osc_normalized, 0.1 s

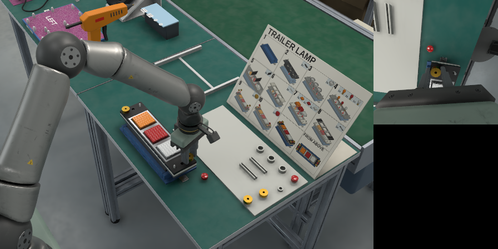R 572 77 79, 0 1 -100, -97 -24 0, 25. Base. Camera 36 -634 1089, 42 57 -70, 81 -59 1

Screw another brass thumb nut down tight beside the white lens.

[0.000, 0.000, 0.000, -0.004, 0.004, -0.328, 0.65, 0.000, 0.000, 0.000]
